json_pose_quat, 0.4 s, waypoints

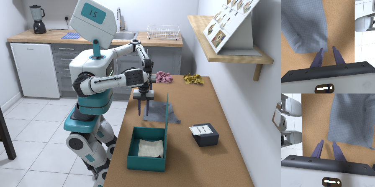R 358 -38 857, 0 1 -100, 100 0 0, 40. L 362 207 859, 0 0 -100, -100 3 0, 39. Base. Camera 458 -1298 1673, -8 88 -47, 100 10 0
{"right": {"position": [0.358, -0.038, 0.857], "rotation": [0.003, -0.708, -0.706, -0.001], "gripper": 0.040}, "left": {"position": [0.362, 0.207, 0.859], "rotation": [0.001, -0.695, 0.719, 0.000], "gripper": 0.039}, "base": [0.000, 0.000, 0.000]}

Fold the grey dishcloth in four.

{"right": {"position": [0.365, -0.028, 0.817], "rotation": [0.003, -0.708, -0.706, -0.002], "gripper": 0.041}, "left": {"position": [0.381, 0.217, 0.818], "rotation": [0.000, -0.665, 0.747, 0.000]}}
